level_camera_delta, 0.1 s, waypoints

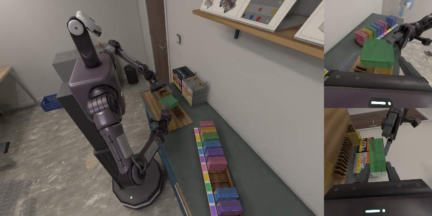R -31 732 786, 19 -1 98, 3 -100 -2, 41. L -49 699 884, 53 43 -73, -81 1 -58, 110. Base. Camera 943, -7 68 73, 100 10 0

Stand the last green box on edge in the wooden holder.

R528490450507512513496 L501490512508501504500 B500500500
